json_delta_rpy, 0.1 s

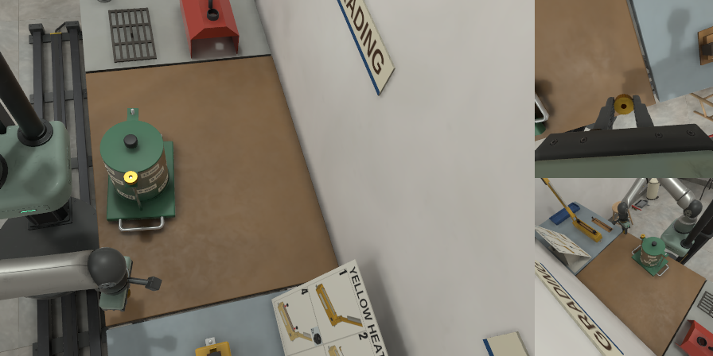R 410 337 62, 0 0 -100, 97 -26 0, 29. Base. Camera 684 480 1149, -42 22 -88, 23 96 13

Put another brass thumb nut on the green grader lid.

{"arm": {"position": {"x": -3.3, "y": 0.3, "z": 5.0}, "rotation": {"roll": 0.0, "pitch": 0.0, "yaw": 1.0}, "grip": 0.00}}
